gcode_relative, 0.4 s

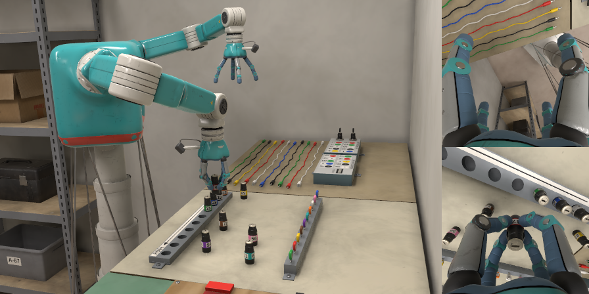R 312 -371 106, -1 0 -100, 76 65 -1, 17, tips 0 -15 122, 15 0 122, 0 16 122, -16 0 122. L 459 108 342, 0 0 -100, 0 -100 0, 126, tips 0 73 123, 73 0 123, 0 -73 123, -73 0 123. Base. Camera 185 -1582 498, 12 97 -23, 99 -13 -5

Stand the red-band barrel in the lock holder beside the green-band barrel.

T1 G91 G1 X-33.0 Y6.0 Z-46.8 A-0.6 B-0.1 C-16.7 S2.0
T1 M100 (index) 0.2 0.0 0.2
T1 M100 (middle) 0.0 0.0 1.1
T1 M100 (ring) 0.0 0.0 0.1
